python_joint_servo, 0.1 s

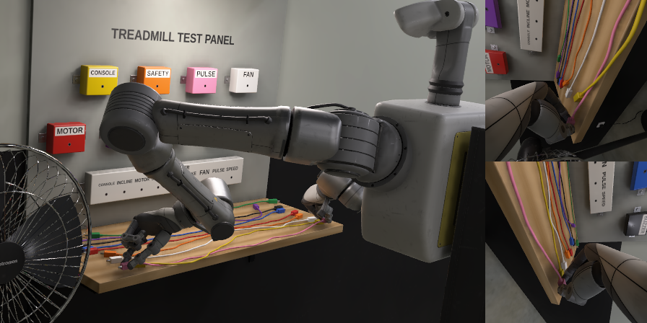R joints 70 60 -108 127 19 -100 81, 565 -332 30, 3 -71 -71, 100 3 1, 0, tips 17 40 134, 19 63 135, 7 47 74, -11 44 66. L joints 78 62 -120 129 23 -97 91, 544 363 30, -2 71 -71, -100 -3 -1, 0, tips 17 -38 134, 18 -61 136, 7 -47 74, -10 -44 65. Torso joints 755. Base. Camera -646 1217 588, 70 -69 -21, -68 -72 10
right.servo_j([1.225, 1.051, -1.878, 2.210, 0.337, -1.737, 1.419])
right.gripper.move(0.000)
right.move_thumb(0.017, 0.040, 0.134)
right.move_index(0.019, 0.063, 0.135)
right.move_middle(0.007, 0.047, 0.074)
right.move_ring(-0.011, 0.044, 0.066)
left.servo_j([1.369, 1.089, -2.093, 2.258, 0.393, -1.692, 1.582])
left.gripper.move(0.000)
left.move_thumb(0.017, -0.038, 0.134)
left.move_index(0.018, -0.061, 0.136)
left.move_middle(0.007, -0.047, 0.074)
left.move_ring(-0.010, -0.044, 0.065)
torso.move(0.755)
base.move(0.000, 0.000, 0.000)

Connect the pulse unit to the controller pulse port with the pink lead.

right.servo_j([1.252, 1.055, -1.856, 2.242, 0.374, -1.765, 1.406])
right.gripper.move(0.001)
right.move_thumb(0.019, 0.067, 0.122)
right.move_index(0.022, 0.035, 0.123)
right.move_middle(0.007, 0.047, 0.071)
right.move_ring(-0.011, 0.045, 0.063)
left.servo_j([1.410, 1.093, -2.087, 2.291, 0.434, -1.711, 1.576])
left.move_thumb(0.020, -0.067, 0.122)
left.move_index(0.022, -0.033, 0.121)
left.move_middle(0.007, -0.047, 0.071)
left.move_ring(-0.010, -0.045, 0.062)
